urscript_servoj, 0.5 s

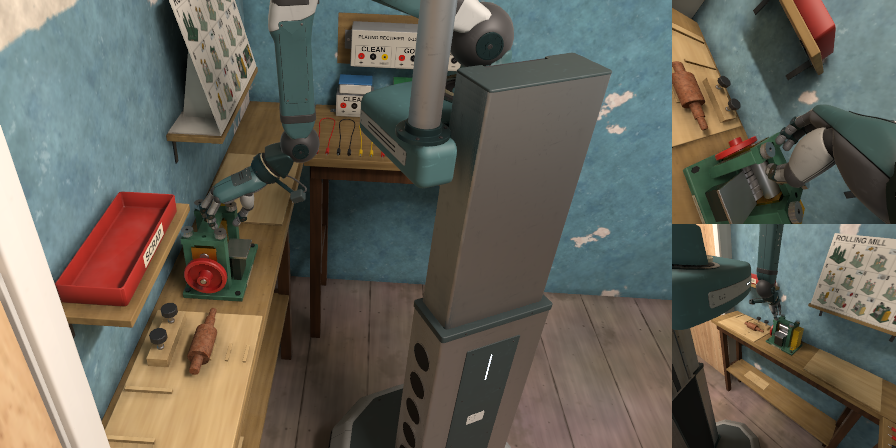R joints -73 57 126 -54 -18, 198 462 187, 26 19 -95, 4 98 21, 32, tips 15 23 124, 23 70 125, 6 71 125. Torso joints 936. Base. Camera -797 646 890, 75 -33 -58, -39 -92 2
servoj([-1.2718, 0.9998, 2.1935, -0.9383, -0.3182])
rq_move(170)
set_thumb([0.015, 0.023, 0.124])
set_index([0.023, 0.070, 0.125])
set_middle([0.006, 0.071, 0.125])
set_torso([0.936])
set_base([0.000, 0.000, 0.0000])

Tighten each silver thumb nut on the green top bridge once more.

servoj([-1.2895, 0.9685, 2.1625, -0.8082, -0.4449])
rq_move(166)
set_thumb([0.015, 0.022, 0.124])
set_index([0.024, 0.071, 0.125])
set_middle([0.006, 0.072, 0.125])
